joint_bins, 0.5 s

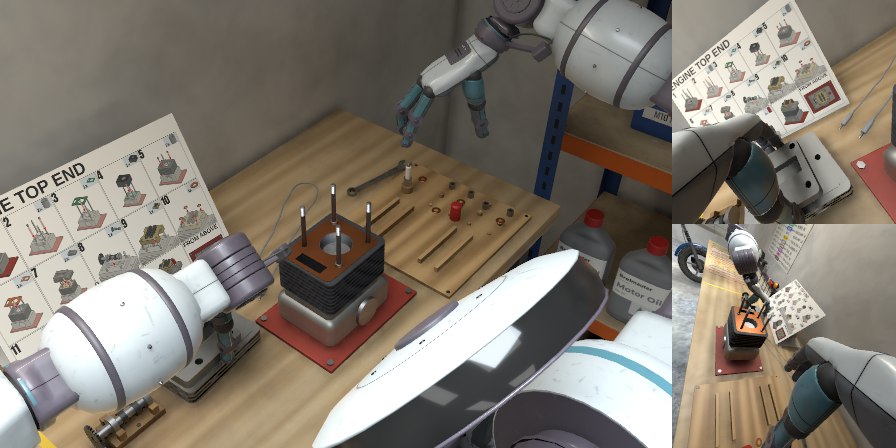R joints 22 100 26 89 128 -77 -51, 639 -586 1049, 1 0 -100, 59 81 1, 109, tips 21 -9 153, 29 126 154, 5 114 153. L joints 127 22 -92 112 53 -95 98, 711 -88 868, 1 1 -100, -99 -16 -1, 95, tips 21 -1 153, 30 -117 155, 6 -117 154. Torso joints 284. Base. Camera -30 322 1786, 55 -53 -65, -70 -71 -1

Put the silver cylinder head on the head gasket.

128 128 128 128 128 128 128 182 128 125 127 125 129 127 130 98 84 128 128 128 128 128 128 128 171 128 124 127 128 131 128 128 130 128 128 128 128 128
